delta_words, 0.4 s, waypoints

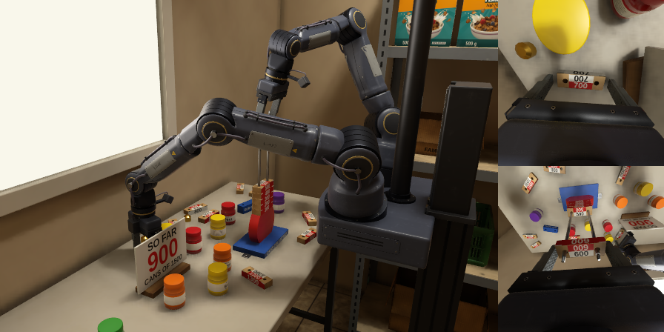R 51 226 1177, -21 97 12, -47 0 -89, 90. L -294 602 1061, 0 100 0, 69 0 -72, 107. Base. Camera 626, 0 30 95, 100 -1 0

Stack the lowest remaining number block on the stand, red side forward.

R right 1 down 23 near 1 tipaway 8 tipleft 15 close 5 L down 6 tipaway 0 close 20 B500500500
